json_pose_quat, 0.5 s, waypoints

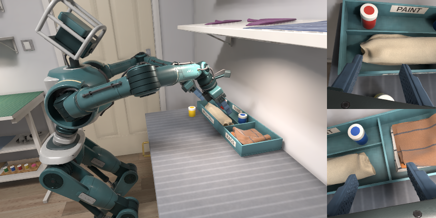R 648 -156 133, 54 5 -84, 7 -100 -2, 75. L 623 92 104, 64 -11 -76, -17 -99 0, 58. Base. Camera 302 -959 498, 9 92 -39, 99 -13 -7
{"right": {"position": [0.648, -0.156, 0.133], "rotation": [0.017, -0.959, -0.031, -0.280], "gripper": 0.075}, "left": {"position": [0.623, 0.092, 0.104], "rotation": [0.030, 0.934, -0.079, 0.347], "gripper": 0.058}, "base": [0.000, 0.000, 0.000]}

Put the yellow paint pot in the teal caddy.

{"right": {"position": [0.572, -0.200, 0.147], "rotation": [0.009, -0.975, -0.005, -0.224], "gripper": 0.079}, "left": {"position": [0.562, 0.078, 0.084], "rotation": [0.037, 0.934, -0.093, 0.344], "gripper": 0.061}}
